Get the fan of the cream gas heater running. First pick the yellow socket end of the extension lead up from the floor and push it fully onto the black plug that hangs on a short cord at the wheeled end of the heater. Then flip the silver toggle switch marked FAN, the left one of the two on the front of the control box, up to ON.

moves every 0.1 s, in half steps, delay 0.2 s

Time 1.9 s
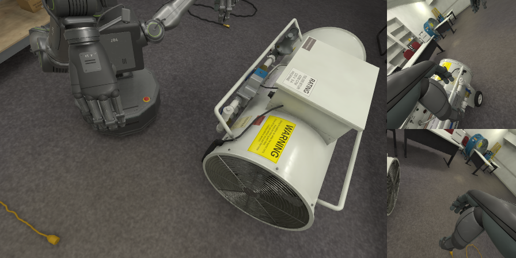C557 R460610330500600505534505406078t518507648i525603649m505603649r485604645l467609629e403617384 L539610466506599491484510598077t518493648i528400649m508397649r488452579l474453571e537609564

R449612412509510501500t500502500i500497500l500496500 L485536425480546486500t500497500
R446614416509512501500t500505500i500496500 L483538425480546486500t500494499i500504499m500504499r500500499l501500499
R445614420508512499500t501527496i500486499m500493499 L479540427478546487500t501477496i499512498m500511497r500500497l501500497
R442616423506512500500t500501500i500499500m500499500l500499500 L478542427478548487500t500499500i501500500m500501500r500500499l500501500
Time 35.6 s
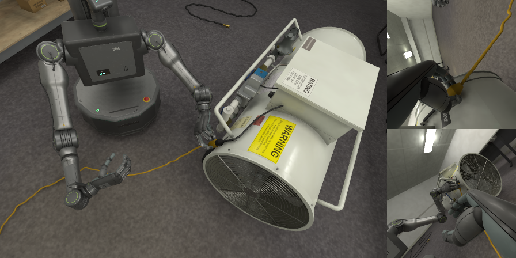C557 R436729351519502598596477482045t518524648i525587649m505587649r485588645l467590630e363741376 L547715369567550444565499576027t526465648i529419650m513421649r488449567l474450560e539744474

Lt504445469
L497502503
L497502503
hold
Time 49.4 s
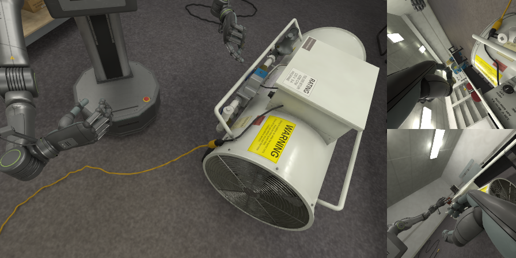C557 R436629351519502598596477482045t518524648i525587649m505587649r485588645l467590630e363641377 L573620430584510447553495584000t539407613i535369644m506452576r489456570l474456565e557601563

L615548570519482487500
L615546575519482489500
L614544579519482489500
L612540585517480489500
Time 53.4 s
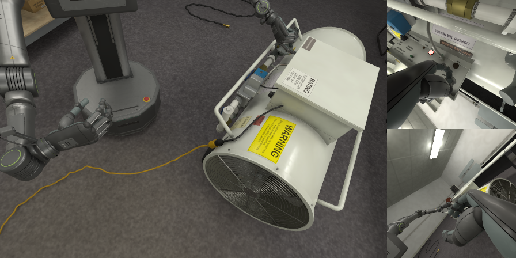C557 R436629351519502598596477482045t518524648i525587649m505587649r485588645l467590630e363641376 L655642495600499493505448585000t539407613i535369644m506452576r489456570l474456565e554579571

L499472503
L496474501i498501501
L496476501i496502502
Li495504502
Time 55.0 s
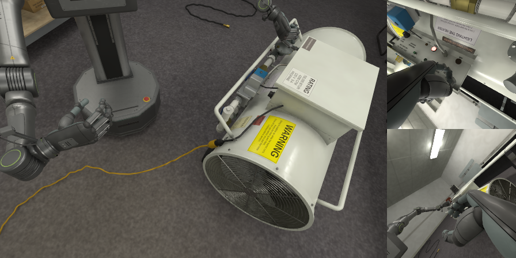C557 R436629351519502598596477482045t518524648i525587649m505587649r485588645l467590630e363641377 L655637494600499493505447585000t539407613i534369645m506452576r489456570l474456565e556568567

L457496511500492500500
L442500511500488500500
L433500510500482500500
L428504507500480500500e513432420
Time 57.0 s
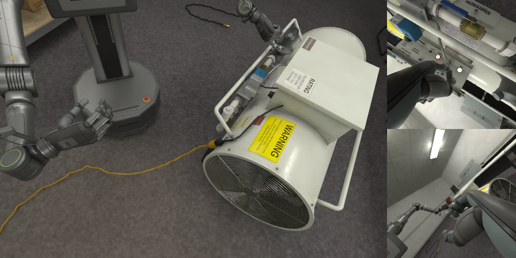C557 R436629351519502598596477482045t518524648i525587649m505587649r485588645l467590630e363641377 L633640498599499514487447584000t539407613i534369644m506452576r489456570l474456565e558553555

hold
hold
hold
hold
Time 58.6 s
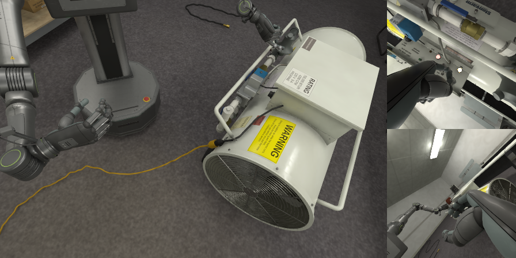C557 R436629351519502598596477482045t518524648i525587649m505587649r485588645l467590630e363641377 L632640498599499514487447584000t539407613i534369644m506452576r489456570l474456565e558553554

hold
hold
hold
hold
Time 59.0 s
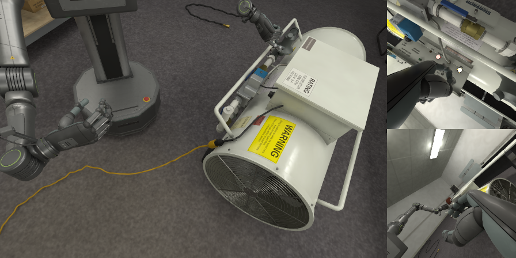C557 R436629351519502598596477482045t518524648i525587649m505587649r485588645l467590630e363641377 L632640498599499514487447584000t539407613i534369644m506452576r489456570l474456565e558553554

hold
hold
hold
hold
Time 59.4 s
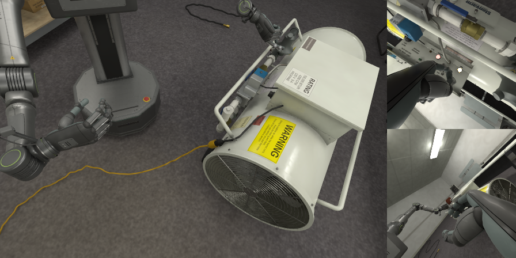C557 R436629351519502598596477482045t518524648i525587649m505587649r485588645l467590630e363641377 L632640498599499514487447584000t539407613i534369644m506452576r489456570l474456565e558553554

hold
hold
hold
hold
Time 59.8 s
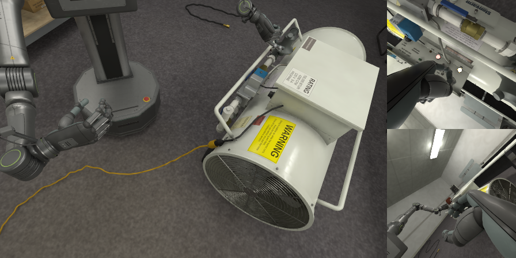C557 R436629351519502598596477482045t518524648i525587649m505587649r485588645l467590630e363641377 L632640498599499514487447584000t539407613i534369644m506452576r489456570l474456565e558553554

hold
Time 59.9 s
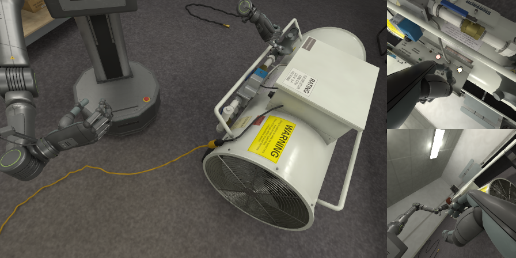C557 R436629351519502598596477482045t518524648i525587649m505587649r485588645l467590630e363641377 L632640498599499514487447584000t539407613i534369644m506452576r489456570l474456565e558553554

hold
hold
hold
hold
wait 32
done
